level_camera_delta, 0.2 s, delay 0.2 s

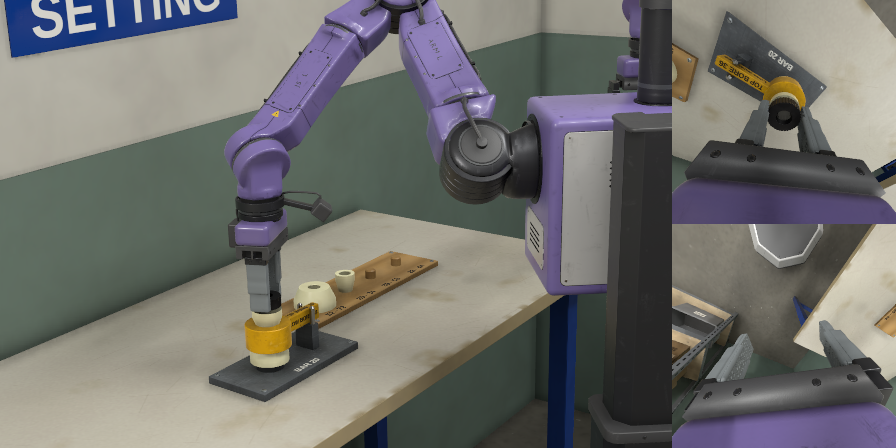R 497 415 1763, 0 100 0, -100 0 -3, 94. L -124 574 1478, 0 100 0, -25 0 -97, 41. Base. Camera 697, -1 30 95, 100 4 0

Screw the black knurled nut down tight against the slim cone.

R499499499500500500500 L499500498500628500490 B500500500
